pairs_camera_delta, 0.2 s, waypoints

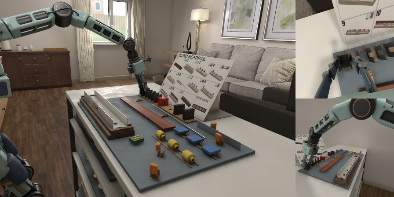R -20 -49 1290, 28 86 43, 47 26 -84, 50. Base. Camera 371, 2 -96 -28

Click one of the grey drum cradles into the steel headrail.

position x=-1 y=+2 z=+1 rotation rx=+0.1 ry=+0.0 rz=-0.1 grip=-40 | base forward=+0 left=+0 turn_left=+0.0
